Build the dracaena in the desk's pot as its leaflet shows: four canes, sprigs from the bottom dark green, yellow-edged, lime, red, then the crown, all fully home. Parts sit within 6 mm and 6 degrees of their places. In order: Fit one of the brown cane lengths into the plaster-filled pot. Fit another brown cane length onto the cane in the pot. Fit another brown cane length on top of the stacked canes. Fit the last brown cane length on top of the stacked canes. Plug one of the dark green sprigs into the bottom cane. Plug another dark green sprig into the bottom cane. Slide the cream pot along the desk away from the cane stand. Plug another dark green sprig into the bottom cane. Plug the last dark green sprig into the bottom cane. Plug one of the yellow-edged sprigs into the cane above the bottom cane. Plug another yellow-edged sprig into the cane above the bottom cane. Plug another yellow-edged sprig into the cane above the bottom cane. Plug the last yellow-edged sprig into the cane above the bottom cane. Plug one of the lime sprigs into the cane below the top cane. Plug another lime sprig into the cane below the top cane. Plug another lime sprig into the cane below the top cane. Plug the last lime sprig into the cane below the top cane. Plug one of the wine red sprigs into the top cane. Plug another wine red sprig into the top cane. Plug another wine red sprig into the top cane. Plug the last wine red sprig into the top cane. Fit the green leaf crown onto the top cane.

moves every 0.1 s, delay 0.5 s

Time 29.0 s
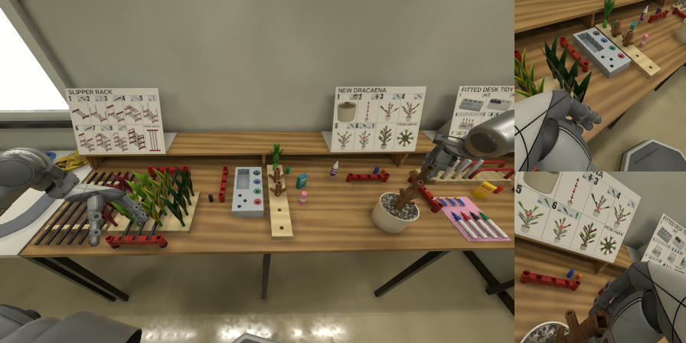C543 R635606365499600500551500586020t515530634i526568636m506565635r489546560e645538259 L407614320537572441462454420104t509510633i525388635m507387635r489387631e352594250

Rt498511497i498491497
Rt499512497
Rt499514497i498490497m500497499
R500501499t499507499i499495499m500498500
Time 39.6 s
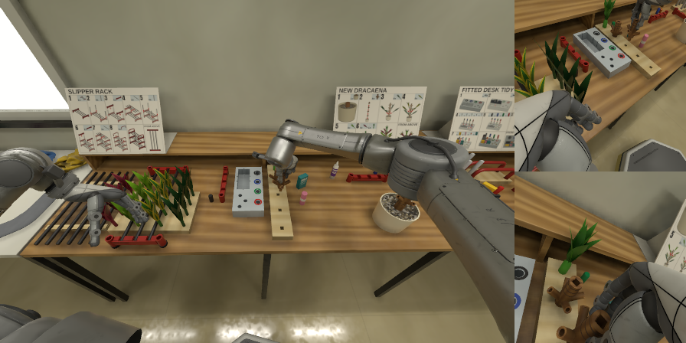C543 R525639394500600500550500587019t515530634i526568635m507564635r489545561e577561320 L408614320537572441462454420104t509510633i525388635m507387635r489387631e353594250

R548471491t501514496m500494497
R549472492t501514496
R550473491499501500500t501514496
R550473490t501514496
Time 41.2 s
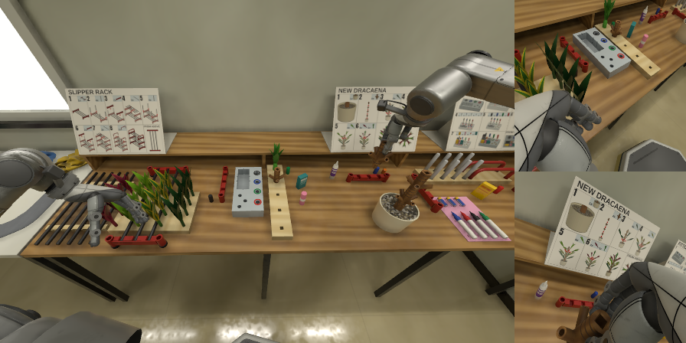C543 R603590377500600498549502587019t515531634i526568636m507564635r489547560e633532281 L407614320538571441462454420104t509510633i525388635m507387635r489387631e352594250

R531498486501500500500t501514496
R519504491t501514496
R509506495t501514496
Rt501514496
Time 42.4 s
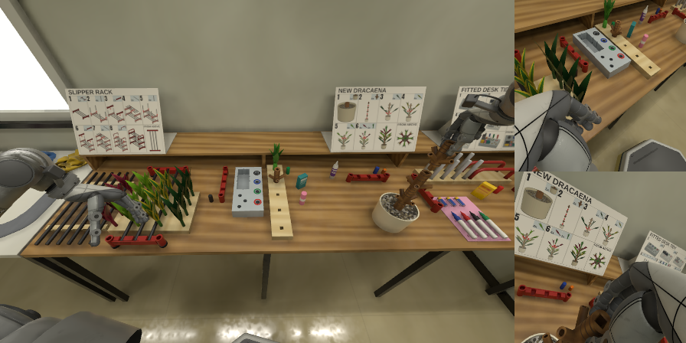C543 R635581364500600500549500587019t515531634i526568635m507564635r489547560e645529257 L407614320538571441462454420104t509510633i525388635m507387635r489387631e352594250

Rt501511497i499492497
Rt501511497m500496498
Rt501511497
R500501499501499501500t501512497
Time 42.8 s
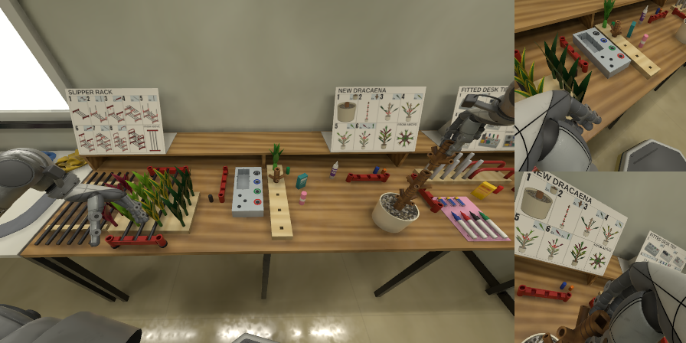C543 R635581364500600500549500587019t515531634i526568636m506564635r489547560e645529257 L407614320537571441462454420104t509510633i525388635m507387635r489387631e352594250

R501503499t501512497
R502505499502499501500t501512497
R501505499t501512497
R500506498t501512497
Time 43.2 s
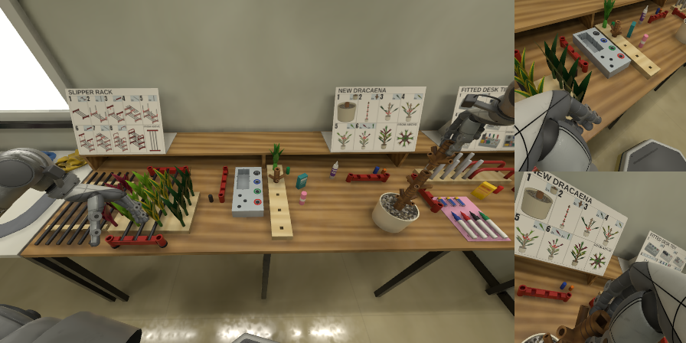C543 R635581364500600500549500587019t515531634i526568635m506563635r489547560e645529257 L407614320538571441462454420104t509510633i525388635m507387635r489387631e352594250

R500506499t501512497
R500507499t501512497
R500508499t501512497
R500508499t501512497
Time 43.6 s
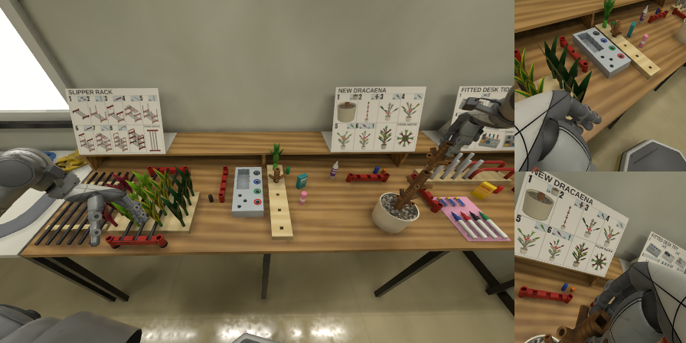C543 R635583364498600502548499588019t515530634i526568635m506563635r489547560e645530256 L407614320538571441462454420104t509510633i525388635m507387635r489387631e352594250

R500508499t501512497
R500508498t501512497
R500507498t501512497
R500504499t501512497
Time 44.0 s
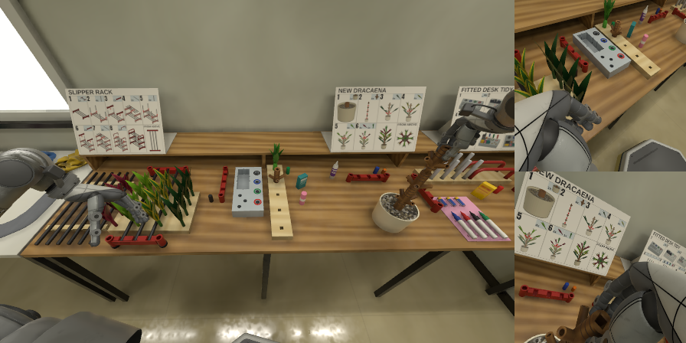C543 R635586364498600502548499588019t515530634i526568635m506563635r489547560e645531256 L407614320538571441462454420104t509510633i525388635m507387635r489387631e352594250

Rt500512497
Rt501513497i498492498
Rt501514496
Rt500511497i499493498m500497499
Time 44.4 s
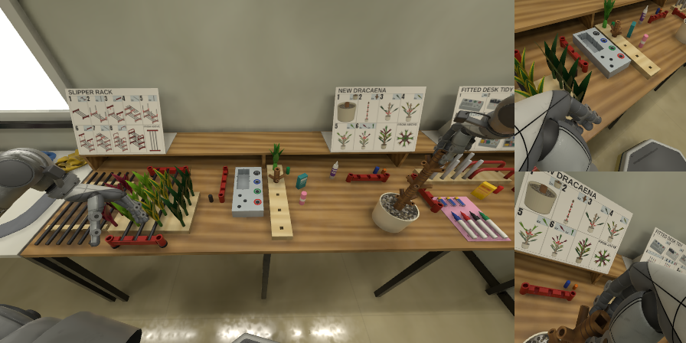C543 R635590364498600502548499588019t515530634i526568635m506563635r489547560e646533256 L407614320538571441462454420104t509510633i525388635m507387635r489387631e352594250

Rt500503499i500497499m500499499
Rt500499500i501500500m500500499
Rt500499500i500501500m500501500
Rt500499500
Rt500499500i500501500m500502501
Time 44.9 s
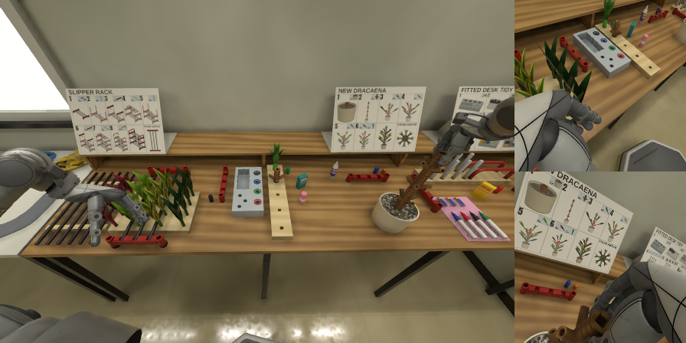C543 R635591365498600502548499588019t515531634i526568635m506564635r489547560e646533257 L407614321538571441462454420104t509510633i525388635m507387635r489387631e352594250

Rt500497500i500503500m500504500
Rt499494500i500507500m500509500r500499503
Rt499492500i499510500m500513500r500498506
Rt499493500m500512500r500497507
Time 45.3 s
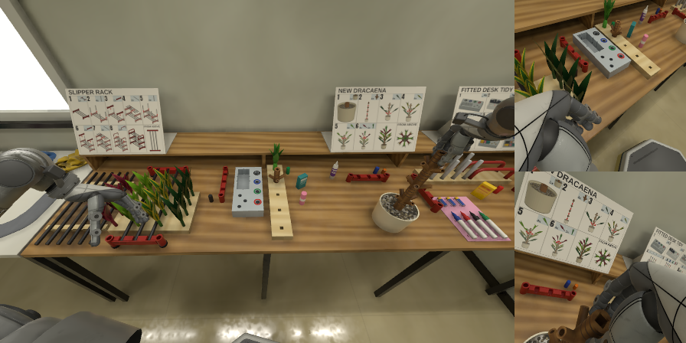C543 R635591365498600502548499588022t515529634i527569635m506564634r489547560e646533256 L407614321538571441462454420104t509510633i525388635m507387635r489387631e352594250

Rt499497500r500498507
Ri500502500
R500498499r500500503
R500493499
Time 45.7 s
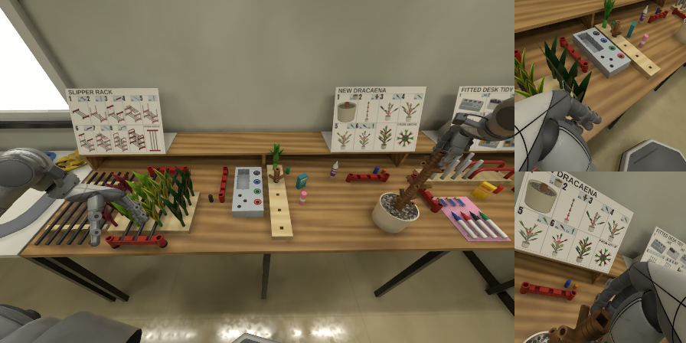C543 R635591365498600502548499588032t514525634i526575635m506571635r489546562e646533256 L407614321538571441462454420104t509510633i525388635m507387635r489387631e352594250

R500488498
R500484498
R500483499
R500482499
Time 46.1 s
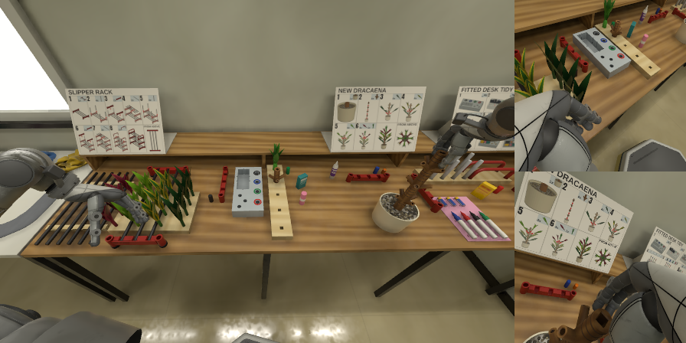C543 R635591365498600502548499588045t514520634i526581635m506581635r489543570e646533256 L407614320538571441462454420104t509510633i525388635m507387635r489387631e352594250

R499483499
R498487501499503500500
R496491504498506500500
R489493513498509500500
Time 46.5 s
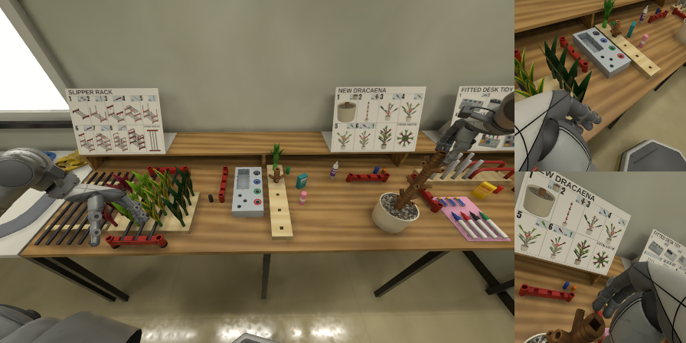C543 R636586364498600502548499588045t514520634i526581635m506581635r489543571e646532256 L407614320538571441462454420104t509510633i525388635m507387635r489387631e352594250

R483492521498511500500
R477494526498513500500
R475495527498514500500
R477496523499512499500
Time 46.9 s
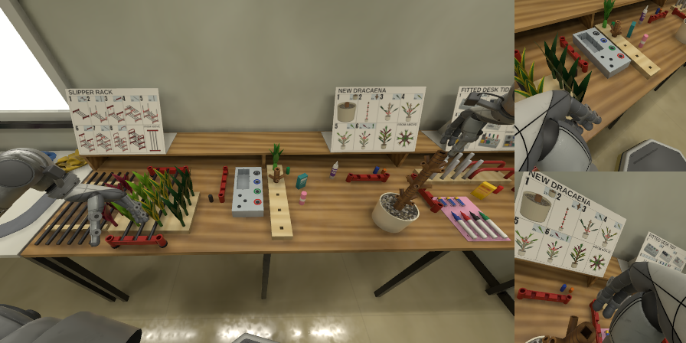C543 R635580365498600501550500586045t514520634i526581635m506581635r489543571e645530257 L407614321537571441462454420104t509510633i525388635m507387635r489387631e352594250

R481497517499510498500
R487498511499507498500
R492499507500504499500
R497500502500502500500
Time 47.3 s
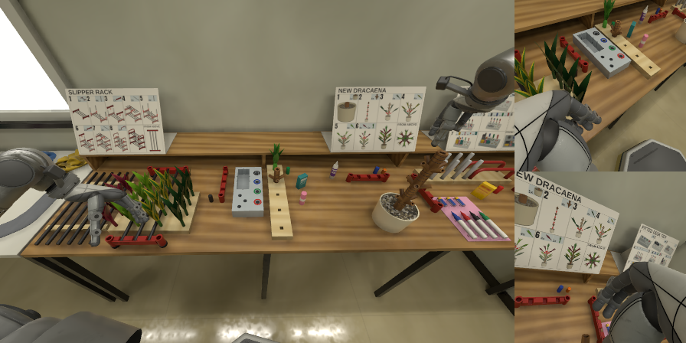C543 R627578374497600498564503576045t514520634i526581635m506581635r489543571e640529269 L407614321537571441462454420104t509510633i525388635m507387635r489387631e352594250

hold
hold
hold
hold
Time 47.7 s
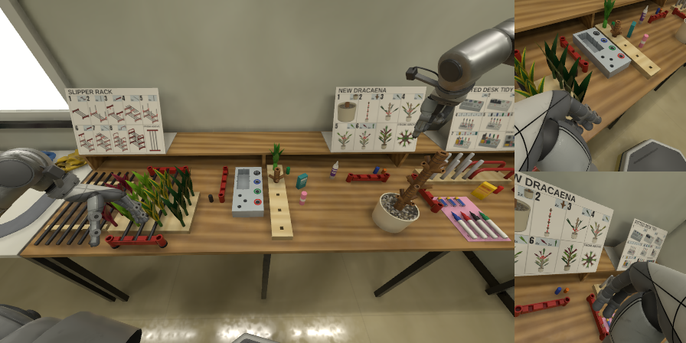C543 R620577382499600497574503567045t514520634i526581635m506581635r489543571e632527282 L407614320538571441462454420104t509510633i525388635m507387635r489387631e352594250

B501504503
B504514513
B508529526
R494498502500500499500 B511542538
B512551546
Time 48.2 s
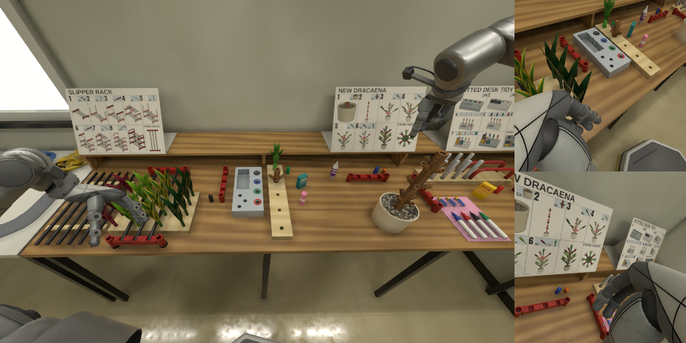C543 R620577382499600497575503566045t514520634i526581635m506581635r489543571e630527283 L407614320538571441462454420104t509510633i525388635m507387635r489387631e352594250

B513555549
B512553547
B510544540
B508531529
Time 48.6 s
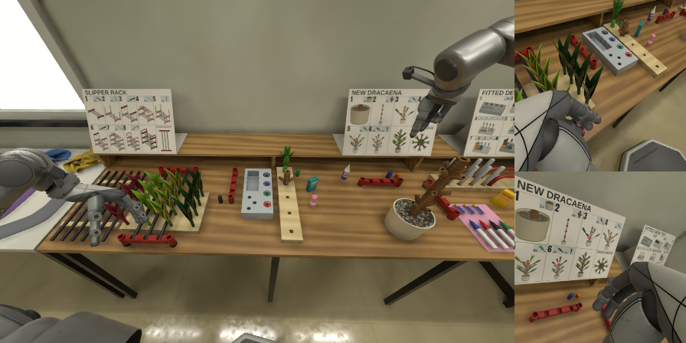C543 R619577383498600497575504566045t514520634i526581635m506581635r489543571e631528282 L406613321537572441463454420104t509510633i525388635m507387635r489387631e352594252

B505517516
hold
hold
hold
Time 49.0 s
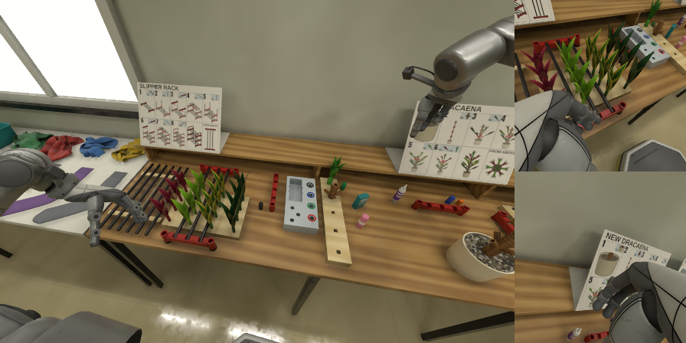C543 R620577382499600497575503566045t514520634i526581635m506581635r489543571e635527279 L408614320538571441462454420104t509510633i525388635m507387635r489387631e356594250

hold
hold
R497499500
hold
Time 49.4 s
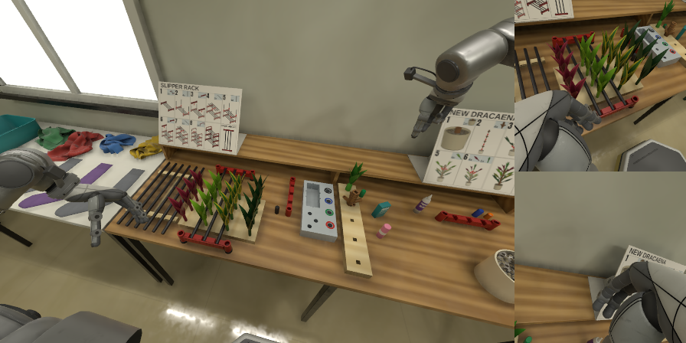C543 R621577382499600497575503566045t514520634i526581635m506581635r489543571e632527282 L408614320538571441462454420104t509510633i525388635m507387635r489387631e353594249

hold
hold
hold
R498503499500501500500
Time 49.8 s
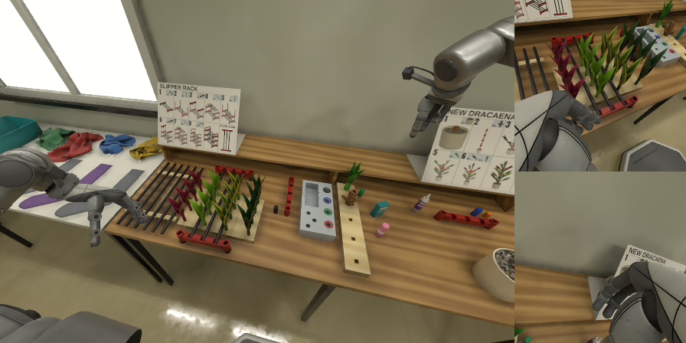C543 R620577382499600497575503566045t514520634i526581635m506581635r489543571e631527283 L407614320538571441462454420104t509510633i525388635m507387635r489387631e353594250

R497509498500503500500
R495516498500506500500
R493522497500508500500
R490529496499510500500
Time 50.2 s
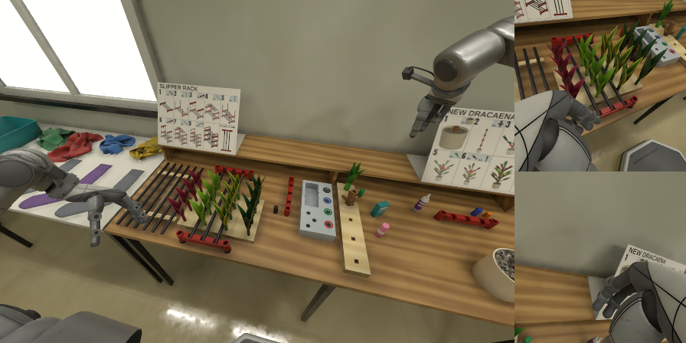C543 R620577382499600497575503566045t514520634i526581635m506581635r489543571e630527284 L407614320538571441462454420104t509510633i525388635m507387635r489387631e352594250

R488535496499512501500
R485541496500514501500
R484547495500516500500
R484548494500517499500
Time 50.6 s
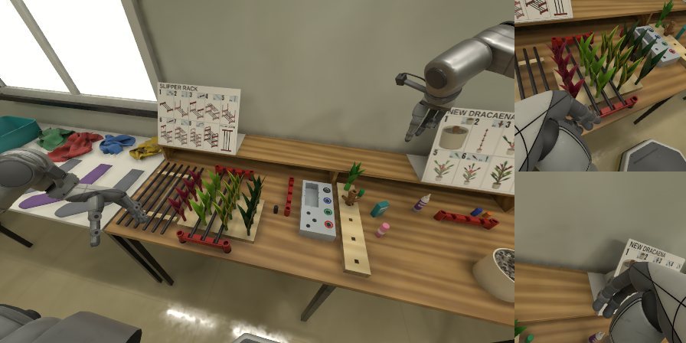C543 R618582382499600497579503561045t514520634i526581635m506581635r489543571e630529285 L407614320538571441462454420104t509510633i525388635m507387635r489387631e352594250

R484549493500517500500
R483548492501516499500
R483548493501515499500
R485545496501514499500
